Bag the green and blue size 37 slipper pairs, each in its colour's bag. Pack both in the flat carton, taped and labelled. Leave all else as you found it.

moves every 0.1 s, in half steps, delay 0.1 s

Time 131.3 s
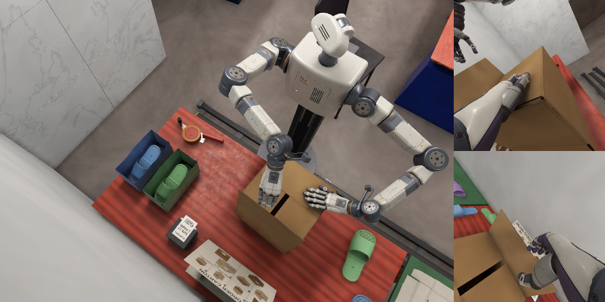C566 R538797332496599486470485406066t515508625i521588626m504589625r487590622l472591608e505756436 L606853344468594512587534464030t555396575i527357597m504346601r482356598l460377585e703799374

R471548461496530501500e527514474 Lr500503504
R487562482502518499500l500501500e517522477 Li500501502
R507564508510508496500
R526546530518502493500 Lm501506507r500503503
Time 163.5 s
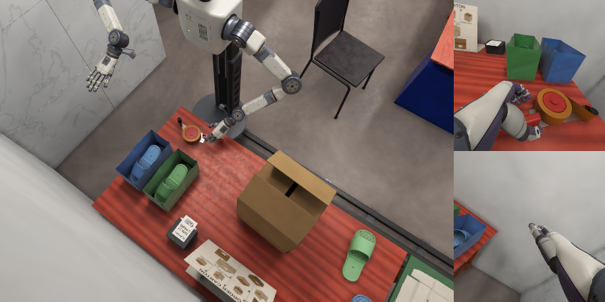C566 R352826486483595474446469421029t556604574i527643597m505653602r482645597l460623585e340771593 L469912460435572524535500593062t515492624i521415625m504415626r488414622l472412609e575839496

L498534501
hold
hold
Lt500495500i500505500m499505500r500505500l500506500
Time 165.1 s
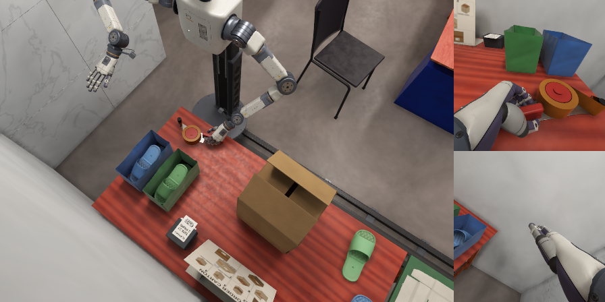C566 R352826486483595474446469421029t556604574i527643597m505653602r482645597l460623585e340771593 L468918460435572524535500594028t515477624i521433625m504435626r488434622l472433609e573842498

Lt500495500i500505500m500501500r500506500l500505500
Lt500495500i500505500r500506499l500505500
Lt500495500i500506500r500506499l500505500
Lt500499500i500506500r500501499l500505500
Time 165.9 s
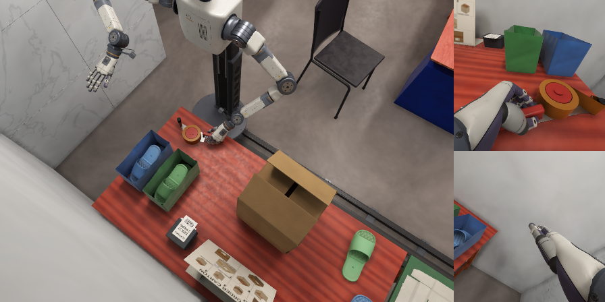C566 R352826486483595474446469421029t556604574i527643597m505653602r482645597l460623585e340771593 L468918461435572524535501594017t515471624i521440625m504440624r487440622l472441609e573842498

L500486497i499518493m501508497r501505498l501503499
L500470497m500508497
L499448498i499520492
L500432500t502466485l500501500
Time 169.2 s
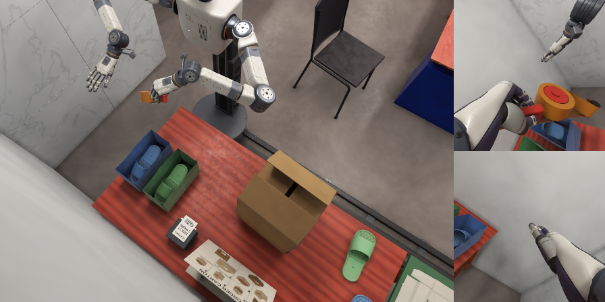C566 R352826486483595474446469421029t556604574i527643597m505653602r482645597l460623585e340771593 L420796454473596490596528508016t515470624i520439626m504440625r488441622l474443608e528788441

L443404532475528493500
L441404536475530493500r500503499l499500500
L442406540475530493500
L442408543473528494500e414420520
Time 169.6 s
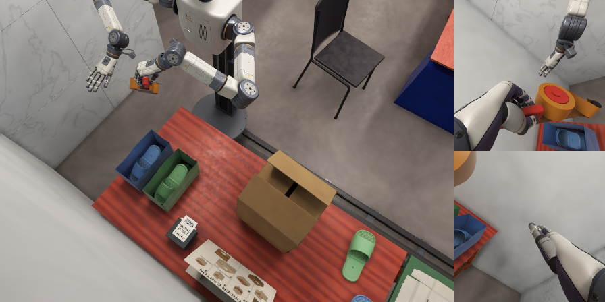C566 R352826486483595474446469421029t556604574i527643597m505653602r482645597l460623585e340771593 L408778459476595479596521484016t515470624i520439626m504440625r488441622l473442609e508775441

L442410546473528494500
L441410548473528494500
L441412551475528493500
L441412554475528493500
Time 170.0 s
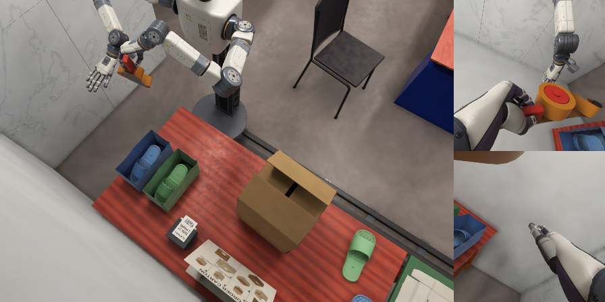C566 R352826486483595474446469421029t556604574i527643597m505653602r482645597l460623585e340770593 L397760468476591466592511462016t515470624i520439626m504440625r488441622l472442609e491760448

L439416558475528493500
L441418560475528493500
L440420563475528493500
L440422565475528493500e431426595
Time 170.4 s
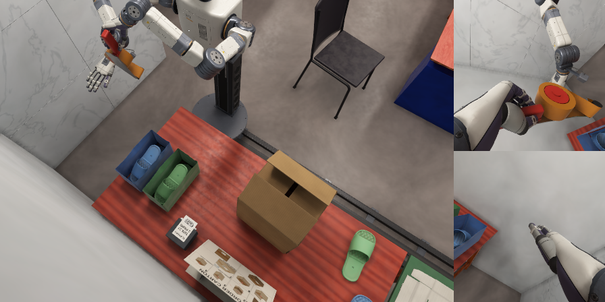C566 R351826486483595474446469421029t556604574i527643597m505653602r482645597l460623585e340770593 L384744478474586456583497444016t515470624i520439626m504440625r488441622l472442609e475746462

L443428571475528493500e443418608
L447434567476524494500e458420613
L467456547485516498500e475446580
L486478520e489476536
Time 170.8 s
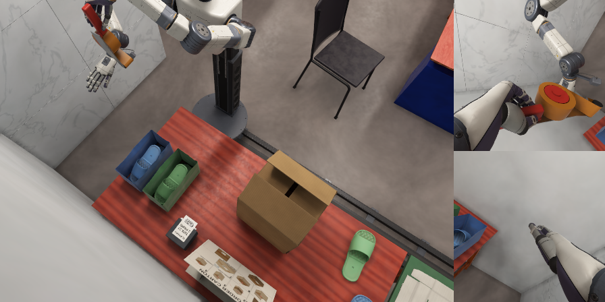C566 R351826486483595474446469421029t556604574i527643597m505653602r482645597l460623585e340770593 L373730491470580447571482432016t515470624i520439626m504440625r488441622l472442609e466731482

hold
hold
hold
L501498502500500500500
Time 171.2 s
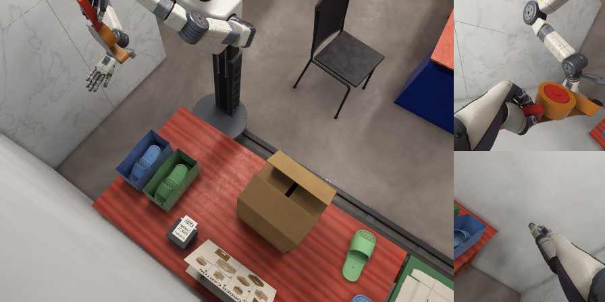C566 R352826486483595474446469421029t556604574i527643597m505653602r482645597l460623585e340770593 L372729492469579447570482431016t515470624i520439626m504440625r488441622l472442609e466731482

hold
B500503500
Lt499467486i500522490l501502500 B500509499
L505498496500500500500 B500517498
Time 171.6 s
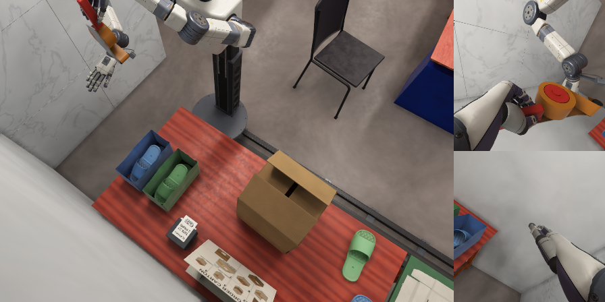C566 R352826486483595474446469422029t556604574i527643597m505653602r482645597l460623585e341770593 L372729493469579447570481431016t515470624i520439626m504440625r488441622l472442609e467731482

B501525498
Li496519492l501503499 B501532498
B500539497
B500545497
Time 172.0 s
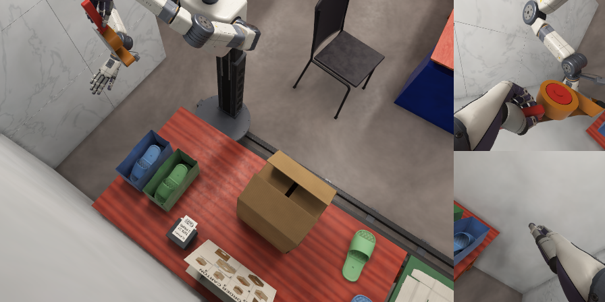C566 R360826480483595474446469422029t556604574i527643597m505653602r482645597l460623585e351770586 L380729486469579447570481431016t515471625i524441625m504440625r488440622l473441609e476731475

B500550496
B500555496
B500560495
B500565495
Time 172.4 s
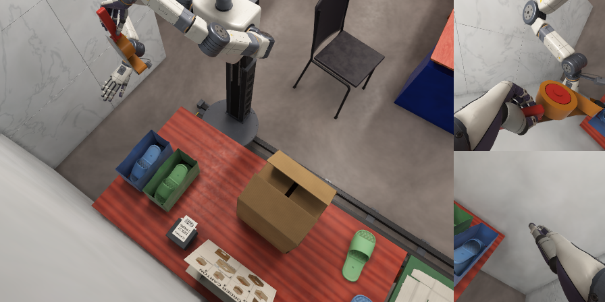C566 R376826470483595474445469422029t556604574i527643597m505653602r482645597l460623585e369770575 L396729476469579447569481430016t515471624i523440625m504440625r488440622l473442609e493731462

Lt501466485i496520491 B499569495
B499572495
B499574494
B499576494
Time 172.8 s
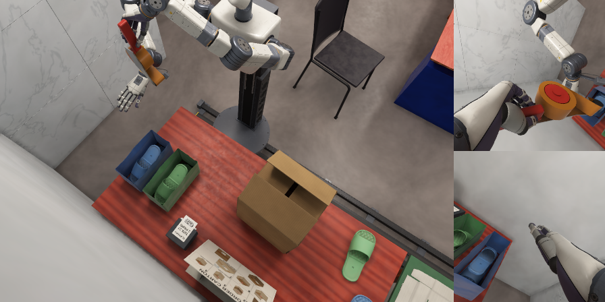C566 R398826455482595475444469423029t556604574i527643597m505653602r482645597l460623585e394770560 L419729460468579448568481429016t514470624i517439625m504440625r488441622l473443609e515731445

B498576494
B497577494
L500498503t502467486l499500500 B497578494
B498576494
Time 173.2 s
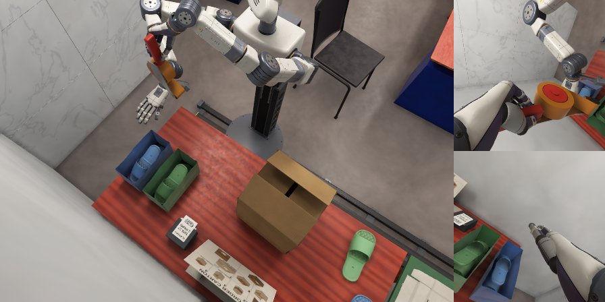C566 R422826439482595475442469424029t556604574i527643597m505653602r482645597l460623585e420770544 L443729444467579448567481428016t514470624i517439625m504440625r488442622l473443609e539731427

B497573495
B496571495
B497568495
B497565495
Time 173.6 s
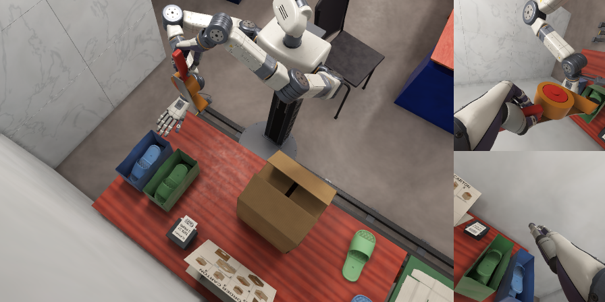C566 R446826423481595476441469425029t556604574i527643597m505653602r482645597l460623585e444770529 L467729428466579449566481427016t514470624i517439625m504440625r488441622l472443609e562731410

B496561495
B497555496
B497550496
B497544497
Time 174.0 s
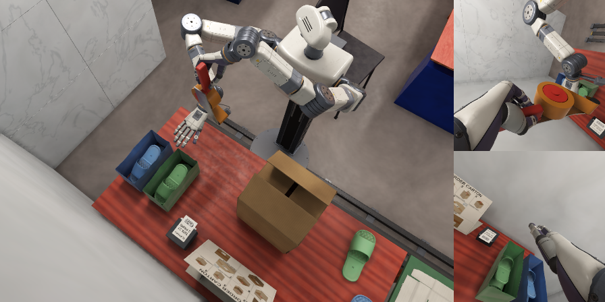C566 R465826411481595476440469426029t556604574i527643597m505653602r482645597l460623585e463770517 L486729415465579449565481426016t514470624i517439625m504440625r488441622l472443609e580731397

B497538497
B498531497
B499524498
B499518499
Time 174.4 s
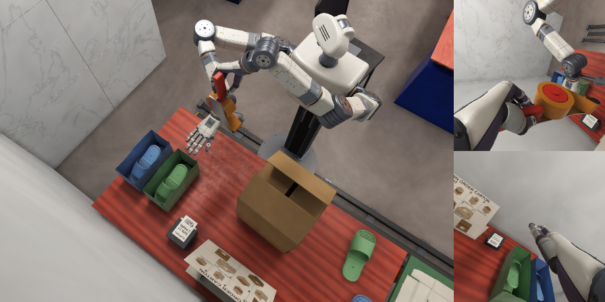C566 R477826403481595476440469426029t556604574i527643597m505653602r482645597l460623585e475770510 L498729407465579450564481425016t514470624i517439625m504440625r488441622l472443609e590731389

B499510500
Lt501467486i503522490r500502500
hold
hold
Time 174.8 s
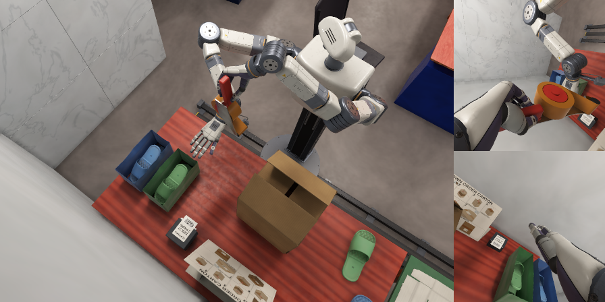C566 R479826401481595476440469426029t556604574i527643597m505653602r482645597l460623585e477770509 L500729405465579450564481425016t514470624i517439625m504440625r487441622l472443609e592731388

Li502522491r500504499
hold
hold
R502496477496486495500
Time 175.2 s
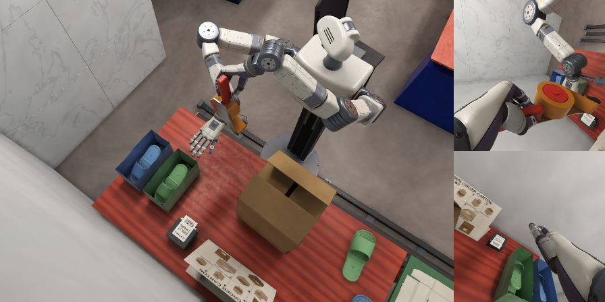C566 R479826401481595476440469426029t556604574i527643597m505653602r482645597l460623585e477770509 L499729406465579450564481426016t514470624i516439625m504440625r487442622l472443609e592731388

R499494459492472488500 Li504523490r501504499
R501494446490464485500
R508494442487464485500
R517492440487464488500 Li499520492
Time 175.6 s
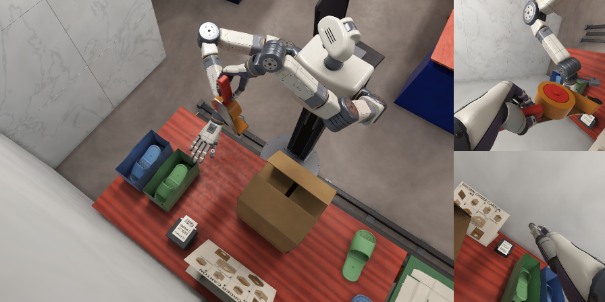C566 R479825393493595469452470418029t556604574i527643597m505653602r483645597l460623585e477771507 L500729406465579450564481426016t514470624i522439625m504440625r487441623l472442609e592731388

R523490441485464489500e499490469
R532490440482464492500
R539490442479466494500
R548492445477468498500
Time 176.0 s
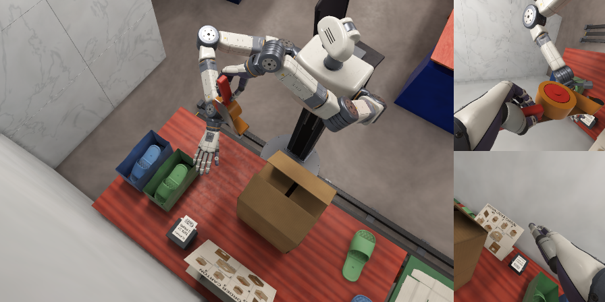C566 R485823381508591459470463412029t556604574i527643597m505653602r483645597l460623585e476770501 L500729405465579450564481426016t515470624i521439625m504440625r487441623l473442609e592731388

R556492446474468501500
R564492449473472505500
R573490450470474508500
R585488455468480509500
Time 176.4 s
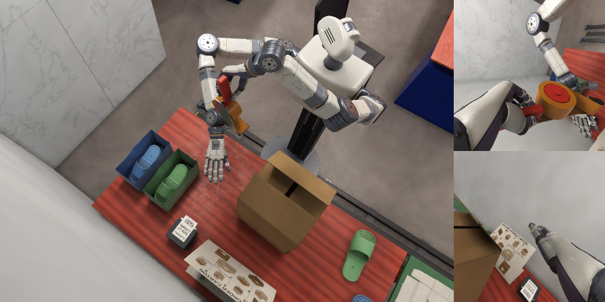C566 R497821369516583447490448415029t556604574i527643597m505653602r483645597l460623585e475780494 L500729406465579450564481426016t515470624i521439625m504440625r487441623l473442609e592731388

R598488457466484513500
R606488466468494515500 Lr500506498
R612488474473502515500
R618488480482514516500e537608442
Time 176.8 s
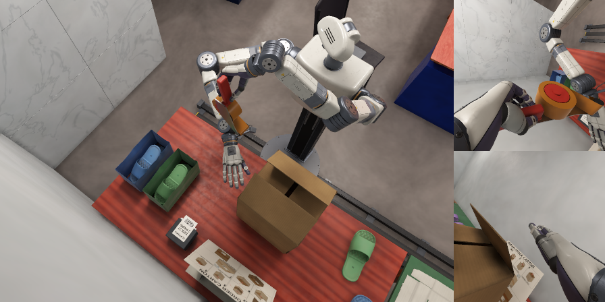C566 R519819361513571431503430429029t556604574i527643597m505653602r483645597l460623585e478805487 L500729405465579450564481426016t515470624i521439625m504440625r487441623l473442609e592731388

R620488483491522514500e542580421
R620488483502526511500e547550395
R619492478512526508500e551520376 L503506500
R618496468522518504500 L503542503496500498500e516502476
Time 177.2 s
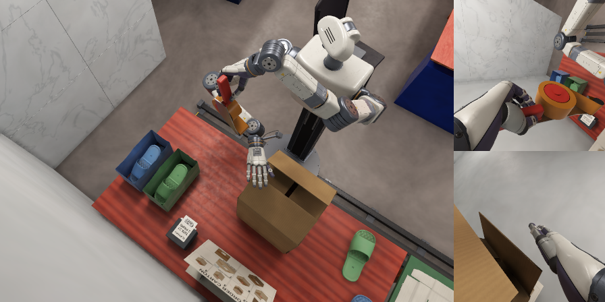C566 R538817357499570429498429430029t556604574i527643597m505653602r483645597l460623585e487816468 L500729406465579450564481426016t515470624i521439625m504440625r487441623l473442609e592731388

R612500458528510502500 L505586503492498497500e532498461
R604504449533502501500 L507614502489498494500e538494462
R603504445533494498500 L507620502489498494500t502467487r501507498l499502500e525504468
R600502442534490497500 L507618505489498494500e506520468
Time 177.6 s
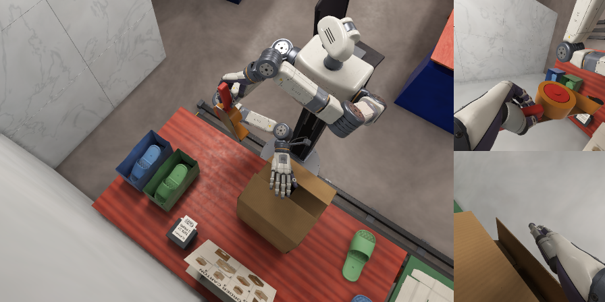C566 R560817349494582444494443418029t556604574i527643597m505653602r483645597l460623585e501810443 L500746406468577445564475428016t515470624i521439625m504440625r487441623l472442609e598731381

R594510447533490495500 L505620506489496494500
R565532468520494496500 L505618506489496494500
R530558495 L505616503489498494500r501504498l500499500
R509572511500500500500 L508614501488500492500e491524487
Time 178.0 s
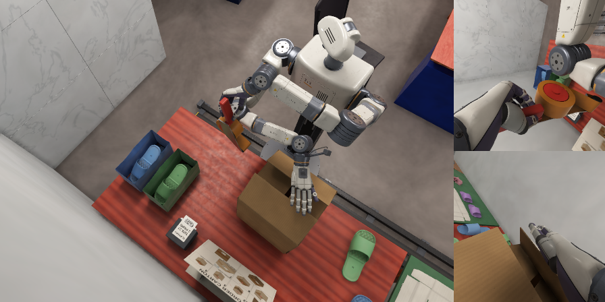C566 R576822341499591459498459409029t556604574i527643597m505653602r483645597l460623585e512808432 L502770406473574438565466431016t516470625i521439626m504440625r487442623l472444609e596738376

R506574516 L510616496488500489500e489522491
R509572516 L516616488487498488500t500467486r501507497l501501500e489524491
R513570515 L521612482488500486500e485530489
R516568515i499498502 L521612476488500486500e484532490
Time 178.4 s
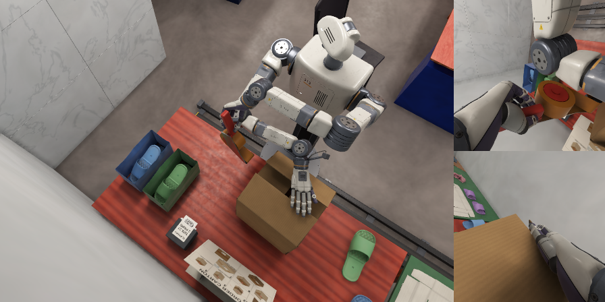C566 R578837345499591459498459409030t555604574i527645595m505653602r483645597l460623585e512817436 L505796404479569431562455436016t516470624i521439626m504440625r488442622l473443609e594743373

R514566517i500498503 L520606477490500485500e480542489
R510558515i500498503 L512570487492500491500e485534492
R504550507 L506526498496500495500r500505498e492518497
R501544502t501499501
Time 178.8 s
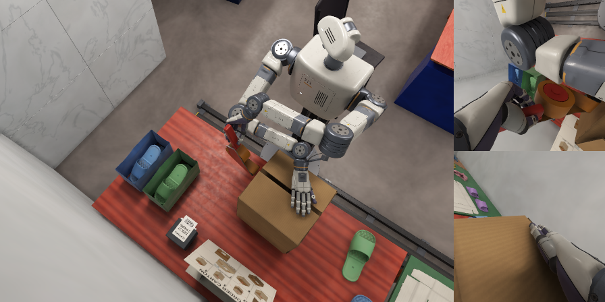C566 R580847347499591458498458409030t555605574i527645595m505653602r483645597l460623585e514823438 L507811400483567428558447438016t516470624i521439626m504440625r488442622l473443609e592749372

R501544502
R500544500
R499542498
R499530498t502498502m499499501
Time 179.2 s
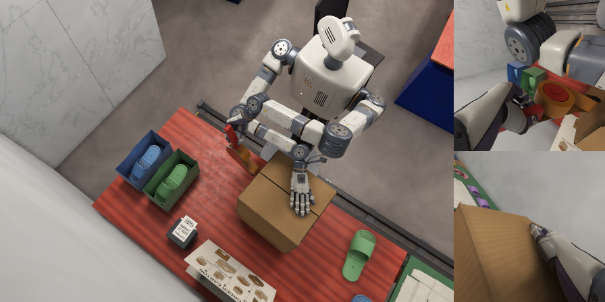C566 R581855347499591458498458409029t554605574i527644596m505654601r483645597l460623585e515827440 L508811401484567427558447438016t516470624i521439626m504440625r487442622l473443609e591749372

Rt503498502
Ri499496504m499498503
R499512498t503498501i499496504r500498502
Rt504498501
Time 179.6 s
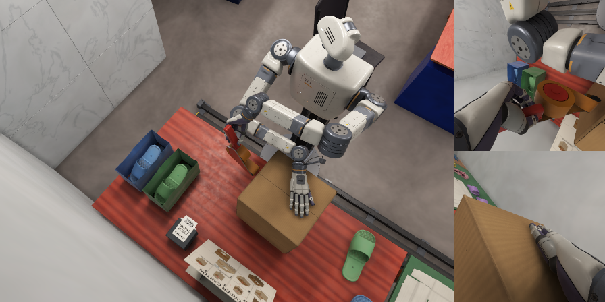C566 R581856347499590457498457410031t555604575i527645596m504655600r482646596l460623585e515828440 L508811401484567427558447438016t516470624i521439626m504440625r487442622l473443609e591749372

Rt503498501r500498503 L502500490495500494500
Rt503498501i499496505m500497504r500498503 L509504476485500486500e489514502
L514506464477500480500e483524502
Rm500496504r500498502 L516508460475500477500e481528503
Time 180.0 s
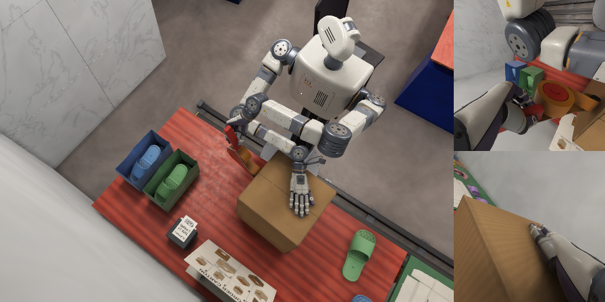C566 R581856347499590457498457410031t555604575i527644596m504655600r482646596l460623585e515828441 L509811398487563424555440442016t516470625i521438626m504440624r488443622l473443609e590751372

Rm499494506 L512504465480498480500e486520505
Rt502499500m499495505r500498502 L510502481488498486500t495467486i499522491m500504498r500503499
Ri499495505m499497503r500497503
Rm499497503 Lt491468486i500522492
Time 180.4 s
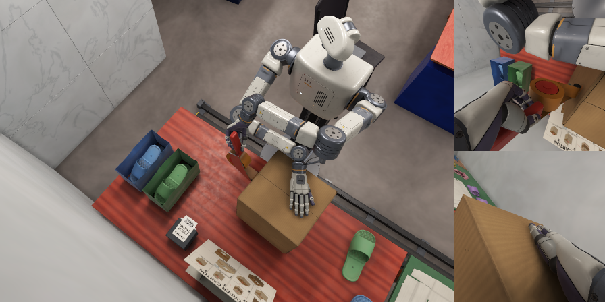C566 R581856347499590457498457410031t556603575i527644596m504654601r483645597l460623585e515828440 L511812393493556418549430448016t522470625i520437626m504442624r488448620l473443609e588754372

Rt504498500m499496504
Rr499497503 Lt490469486m500504499r500499501
Rt505498500
Rt505498500r499497504 L500500494499506490500t489468486e492516499
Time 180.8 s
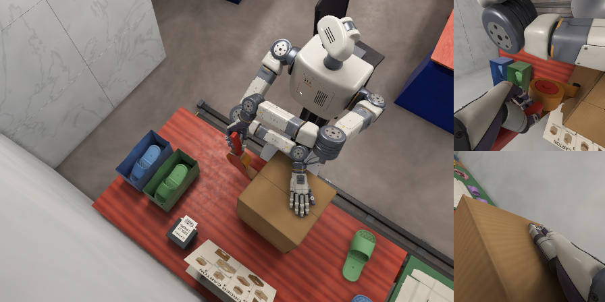C566 R581856347499590457498457410031t557603574i527643597m504654601r482645597l460623585e515828440 L511812393493556418549430448016t521470625i520436626m504442624r488447621l473443609e588754372

Rt505498500m499496505 L499502496500512482500t488468486r500498500e487532498
L499502496501510483500
Rt503499501 L502500496498504489500
Rt502499501r500498503 L503496495t487469486r500503499
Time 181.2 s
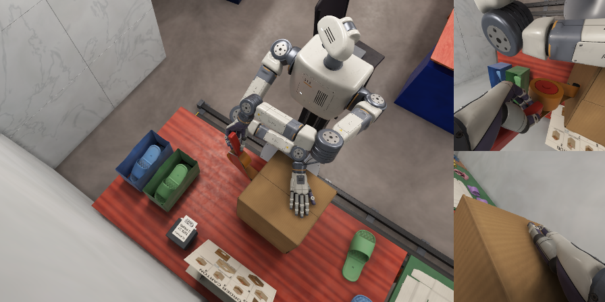C566 R581856347499590456499456410031t560602574i527643597m504654602r482645598l460623585e515828440 L510813394492559420541428443016t521470625i520436626m504442624r488446621l473443609e587759371

Rt500500501 L505492496493498492500e491506508
Rt497501501r500499502 L505488496e490512506
Rt495502501r500498502 L503488495493500492500t487468485i500523491r500499500e490512506
Ri499496505 L502486493493500492500
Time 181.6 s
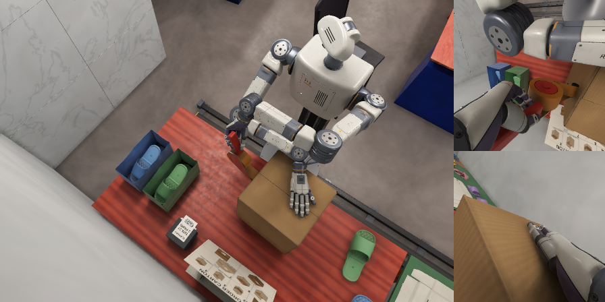C566 R581856347499590456498456410031t559603574i527643597m504654602r482645598l460623585e515828440 L510811394493558419540427444016t521470625i520436626m504441624r488448620l473443609e586761371

R497514500r500497503 L503482495
Rt496501501r500498501 L505478496r500501500
Rt496501502m500496504 L506478495
Ri499497504r500499500 L505478493493498492500
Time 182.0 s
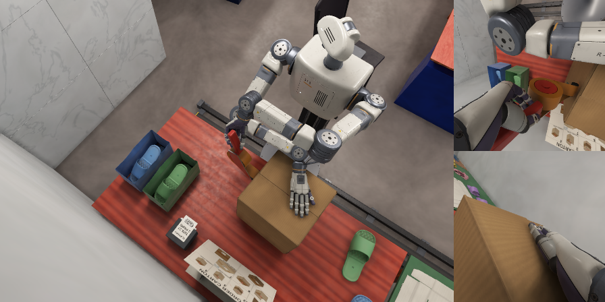C566 R581856347499590456499456410029t556604574i526643598m504653602r482644599l460623585e515828440 L510807394493558419539427444016t521469625i520435626m503441624r488448620l473443609e586760371

Ri499497503r500499500 L505478493r500499500
Ri500497503m501496504r500499500 L503476495
Ri500496504r500499499 L505478493493500492500
Rt498500501i500498502r500500498 L505486493r500501500
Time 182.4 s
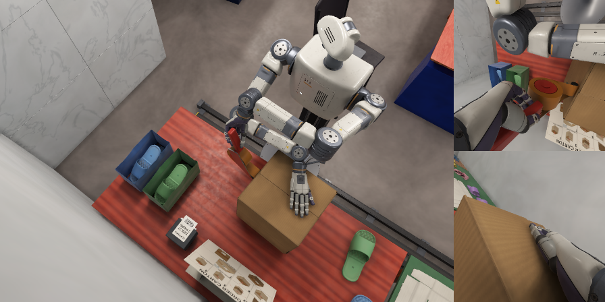C566 R581855347499590456499456410028t554604575i527643598m504653603r482644599l460623585e515828440 L510803394494557418539426445016t521469625i520435626m503441624r488447620l473443609e586758372

Rr500501496 L505492493496500495500
Rt499500500r500502495 L506486492504498507500
Rr500502495 L509474492513498518500r500499500
Rt501500500i499498501r500501498 L512466489520498525500
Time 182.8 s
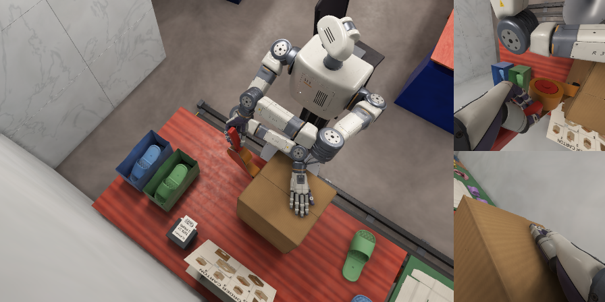C566 R581856347499590456499456410028t553604575i527643598m505653602r482646595l460623585e515828440 L510800394490561421544431442016t519469625i521435626m503441624r488447621l473443609e589758369

Rt500500501i499498501r500500501 L515464490524500527500
Rt501500500i499498501r500500502 L520464483525500529500t490469485i499524491r501506498
Rt501499500i500499500r500499503 L527462479523500530500t495469486i498519493m501508497r502511496e570510444
Rt499500500i500500499 L536462471525500531500e581516440
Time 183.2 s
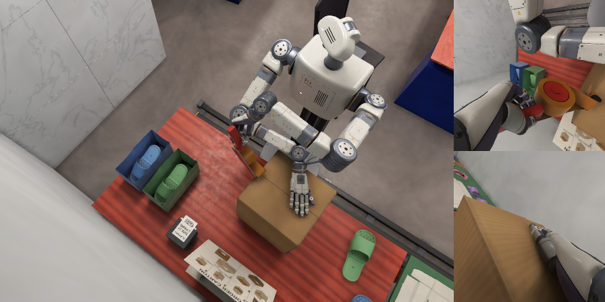C566 R581856347499590456498456410029t554605574i526643597m504653602r482646596l460623585e515828441 L514794391477569432556452432017t511471624i523440625m504439625r487441623l472442609e600760359

Rt501499500i500500498 L543462468525500531500t497467486i498516494m501506497r502511495l500502499e588520442
Rt502499500i500501497m500496505 L546462465526500530500i499518493
Rt502499500i500501497 L548462464526500530500
Rt501500501i500502495 L552470460526500530500t498467486i498516493m500506498r501510496
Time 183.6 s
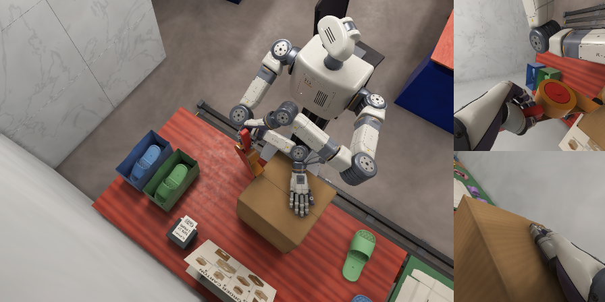C566 R581856347499590456498456410030t553605574i527644596m505654601r482646596l460623585e515828441 L522786386461574444563477426017t511471624i522440625m504440625r488441622l472442609e618766348

Ri500502495 L559480452525500531500
Ri500503494r500499501 L569492445525500531500
Rt503499501i500503494 L577500439526500533500t500467486i499517493
Ri500503493r500498502 L581504437526500530500
